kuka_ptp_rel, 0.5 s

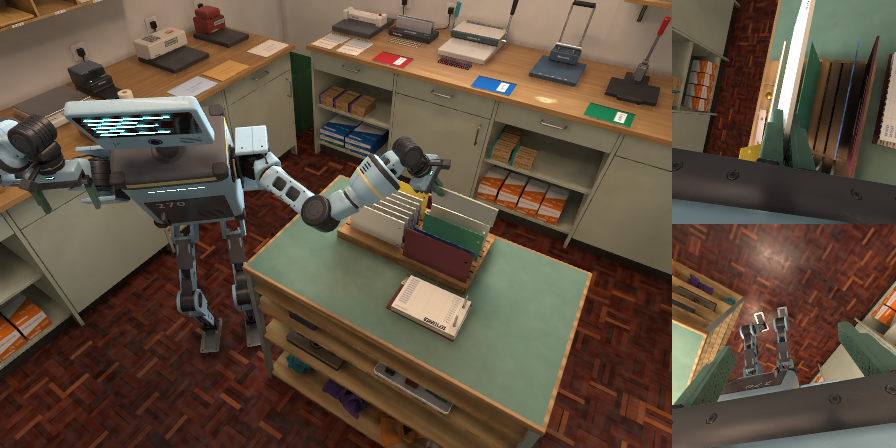R joints 164 40 -85 98 -49 115 -111, 382 -202 434, 0 0 -100, 0 -100 0, 110. L joints 113 29 55 80 -69 -89 -60, 316 817 298, -2 62 -79, 65 -59 -48, 4. Torso joints 371. Base. Camera 1314 334 1166, -72 11 -69, 15 99 0

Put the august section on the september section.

R: PTP_REL {A1 -0.05, A2 0.01, A3 -0.02, A4 0.04, A5 -0.02, A6 -0.04, A7 0.01}
L: PTP_REL {A1 -12.12, A2 -12.19, A3 -9.22, A4 1.15, A5 -8.15, A6 3.75, A7 8.26}
L: GRIP(0.3)
